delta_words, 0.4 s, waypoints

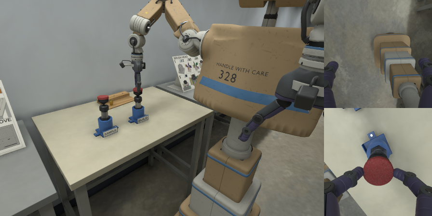R -117 316 897, 0 100 0, -26 0 97, 45, tips 0 -30 146, 0 31 146. L 228 197 247, 0 100 0, -72 0 69, 126, tips 0 75 146, 0 -74 147. Base. Camera 506, 2 43 90, 100 -4 0

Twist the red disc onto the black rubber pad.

R down 1 away 1 cw 53 close 14t500515496i500477493 L right 0 B500500500
